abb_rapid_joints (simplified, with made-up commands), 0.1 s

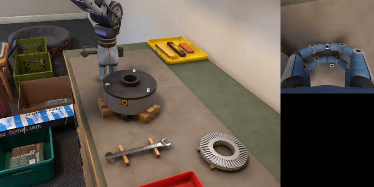R joints -37 36 93 0 51 -47, 793 360 14, 0 0 -100, 10 100 0, 7, tips 18 -11 131, 18 12 132, -18 6 130, -18 -6 130. Torso joints 293. Base. Camera 617 -377 483, 31 77 -56, 94 -35 4
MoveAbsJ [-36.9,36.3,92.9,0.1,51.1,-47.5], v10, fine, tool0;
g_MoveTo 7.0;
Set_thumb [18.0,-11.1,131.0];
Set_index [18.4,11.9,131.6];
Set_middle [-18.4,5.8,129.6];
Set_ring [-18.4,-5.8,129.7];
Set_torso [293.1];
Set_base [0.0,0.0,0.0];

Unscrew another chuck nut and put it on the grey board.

MoveAbsJ [-37.0,36.3,92.9,0.0,51.0,-47.4], v10, fine, tool0;
g_MoveTo 0.0;
Set_thumb [18.0,-7.1,129.0];
Set_index [18.4,6.9,129.6];
Set_middle [-18.4,1.9,127.6];
Set_ring [-18.4,-1.8,127.7];
